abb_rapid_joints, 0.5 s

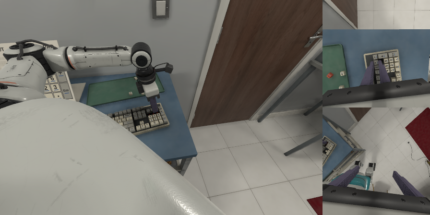R joints 161 40 -116 100 -36 106 -125, 314 -201 1265, 0 0 -100, 0 -100 0, 128. L joints 61 75 -67 119 80 -83 11, 401 333 891, 10 -6 -99, -51 -86 0, 17. Torso joints 370. Base. Head 41 49. Camera 129 51 1337, 50 44 -75, 66 -75 0
T_ROB_R: MoveAbsJ [160.6,40.0,-115.9,99.7,-35.9,105.7,-125.0], vmax, fine, tool0;
T_ROB_R: g_MoveTo 128.0;
T_ROB_L: MoveAbsJ [61.4,75.0,-67.0,118.6,80.2,-82.6,11.4], vmax, fine, tool0;
T_ROB_L: g_MoveTo 17.2;
Set_torso [370.3];
Set_base [0.0,0.0,0.0];
Set_head [41.2,48.7];

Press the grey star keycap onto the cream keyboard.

T_ROB_R: MoveAbsJ [160.5,39.9,-115.9,99.7,-35.9,105.7,-125.0], vmax, fine, tool0;
T_ROB_L: MoveAbsJ [61.3,75.1,-67.0,118.6,80.0,-82.6,11.4], vmax, fine, tool0;
T_ROB_L: g_MoveTo 32.2;
Set_base [0.1,0.0,0.0];
